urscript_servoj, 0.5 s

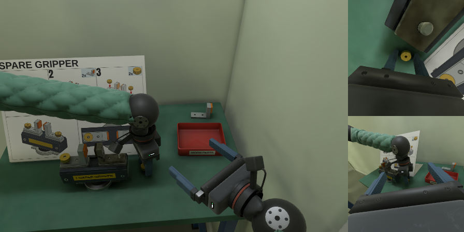R joints -21 15 11 125 90 -52 110, 552 -247 1076, 66 75 -7, 75 -66 4, 110. L joints 60 17 -94 92 60 -79 24, 652 -101 895, -1 0 -100, 82 57 -1, 42. Torso joints 945. Camera 160 -253 1539, 74 10 -66, 15 -99 2
servoj([-0.3652, 0.2547, 0.1927, 2.1822, 1.5780, -0.9147, 1.9246]) # right
rq_move(0) # right
servoj([1.0408, 0.3054, -1.6483, 1.6093, 1.0512, -1.3735, 0.4171]) # left
rq_move(158) # left
set_torso([0.945])

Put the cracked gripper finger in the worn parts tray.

servoj([-0.3657, 0.2543, 0.1927, 2.1815, 1.5787, -0.9147, 1.9226]) # right
servoj([1.1013, 0.3216, -1.6630, 1.6844, 1.0652, -1.4025, 0.3349]) # left
